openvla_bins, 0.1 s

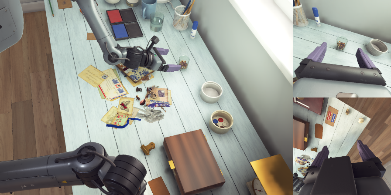R -54 282 753, -5 60 80, -62 60 -49, 94. L 108 -165 1289, 79 -5 61, 45 73 -52, 94. Base. Camera 1012, 5 -60 -80

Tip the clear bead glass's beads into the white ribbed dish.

128 128 128 128 128 128 255 131 128 131 128 128 128 203 128 128 128
